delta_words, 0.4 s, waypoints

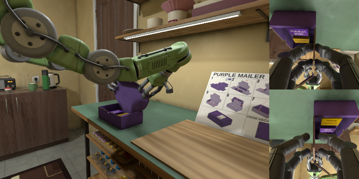R 56 135 727, -44 71 55, -76 3 -65, 15, tips 19 -16 146, 18 16 147, -18 16 147, -18 -16 147. L -110 141 921, 45 71 -54, 76 1 64, 0, tips 19 6 145, 18 -6 146, -18 -6 146, -18 6 146. Base. Camera 1136, 0 16 99, 100 -1 0

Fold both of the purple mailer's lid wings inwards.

R left 2 down 3 away 3 tipaway 0 close 14t500507500i500492500m500492500r500509500 L right 0 tipaway 0t501473482i499539470m499542466r499461470 B500500500
